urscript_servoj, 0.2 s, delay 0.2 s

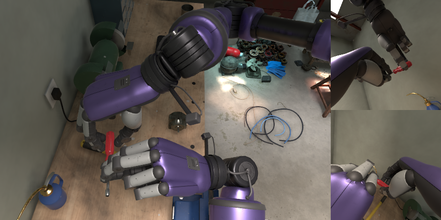R joints 67 41 -56 122 44 -86 57, 750 -184 348, 16 10 -98, 97 18 17, 20, tips 27 56 218, 42 102 220, 11 102 219, -17 70 115, -37 69 104. L joints 42 -1 -79 102 -68 -97 69, 723 -92 352, 92 21 -34, -33 -7 -94, 1, tips 26 -67 217, 41 -92 220, 10 -95 220, -17 -76 97, -39 -73 89. Torso joints 617. Camera 588 149 981, 2 -58 -81, -100 -8 3
servoj([1.1672, 0.7218, -0.9727, 2.1346, 0.7680, -1.5071, 0.9910]) # right
rq_move(225) # right
set_thumb([0.027, 0.056, 0.218]) # right
set_index([0.042, 0.102, 0.220]) # right
set_middle([0.011, 0.102, 0.219]) # right
set_ring([-0.017, 0.070, 0.115]) # right
set_little([-0.037, 0.069, 0.104]) # right
servoj([0.7335, -0.0186, -1.3772, 1.7883, -1.1944, -1.6928, 1.2030]) # left
rq_move(254) # left
set_thumb([0.026, -0.067, 0.217]) # left
set_index([0.041, -0.092, 0.220]) # left
set_middle([0.010, -0.095, 0.220]) # left
set_ring([-0.017, -0.076, 0.097]) # left
set_little([-0.039, -0.073, 0.089]) # left
set_torso([0.617])

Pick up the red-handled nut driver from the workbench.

rq_move(253) # right
set_thumb([0.030, 0.090, 0.206]) # right
set_index([0.038, 0.085, 0.214]) # right
set_middle([0.010, 0.088, 0.213]) # right
set_ring([-0.017, 0.071, 0.111]) # right
set_little([-0.036, 0.069, 0.100]) # right
servoj([0.7333, -0.0190, -1.3766, 1.7874, -1.1952, -1.6933, 1.2048]) # left
rq_move(255) # left
set_thumb([0.030, -0.091, 0.209]) # left
set_index([0.039, -0.080, 0.215]) # left
set_middle([0.010, -0.083, 0.214]) # left
set_ring([-0.018, -0.075, 0.097]) # left
set_little([-0.038, -0.073, 0.089]) # left
